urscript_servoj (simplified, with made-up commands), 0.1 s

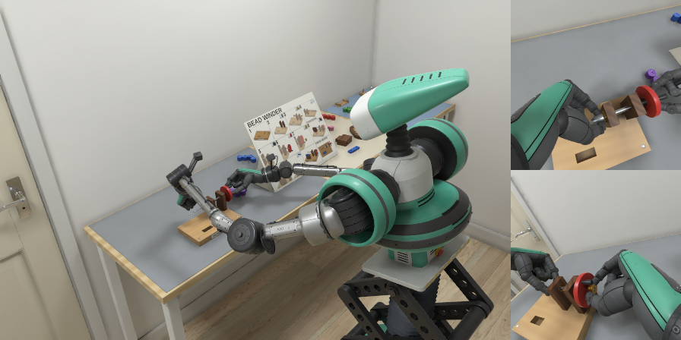R joints 57 12 -52 73 53 -20 52, 657 128 880, 9 89 -44, 98 0 20, 5, tips 15 32 123, 16 61 124, 6 43 70, -10 40 61, -21 39 56. L joints 69 32 -30 59 66 -84 21, 657 248 878, -30 -50 -81, -94 0 34, 3, tips 15 -33 124, 16 -58 126, 7 -45 63, -10 -43 55, -22 -42 51. Torso joints 194. Base. Camera -470 1009 1773, 65 -58 -50, -69 -72 -6
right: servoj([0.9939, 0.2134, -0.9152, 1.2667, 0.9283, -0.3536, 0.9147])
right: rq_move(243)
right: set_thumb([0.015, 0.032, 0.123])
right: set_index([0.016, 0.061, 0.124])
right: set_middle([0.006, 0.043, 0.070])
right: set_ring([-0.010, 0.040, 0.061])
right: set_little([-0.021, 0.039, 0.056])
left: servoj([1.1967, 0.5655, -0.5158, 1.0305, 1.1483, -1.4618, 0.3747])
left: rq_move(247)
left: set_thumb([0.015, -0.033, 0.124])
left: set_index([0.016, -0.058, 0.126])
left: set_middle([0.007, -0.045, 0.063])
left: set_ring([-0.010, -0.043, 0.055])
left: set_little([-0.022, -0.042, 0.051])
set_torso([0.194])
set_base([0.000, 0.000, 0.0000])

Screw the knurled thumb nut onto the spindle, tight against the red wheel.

right: servoj([1.1169, 0.1337, -0.8495, 1.1185, 1.1106, -0.7656, 1.0701])
right: rq_move(254)
right: set_thumb([0.015, 0.036, 0.123])
right: set_index([0.016, 0.058, 0.124])
right: set_middle([0.006, 0.043, 0.067])
right: set_ring([-0.010, 0.040, 0.060])
right: set_little([-0.021, 0.040, 0.054])
left: servoj([1.1986, 0.5648, -0.5156, 1.0271, 1.1491, -1.4621, 0.3717])
left: rq_move(255)
left: set_thumb([0.016, -0.054, 0.117])
left: set_index([0.020, -0.036, 0.117])
left: set_little([-0.021, -0.042, 0.051])
set_base([0.000, 0.000, -0.0002])
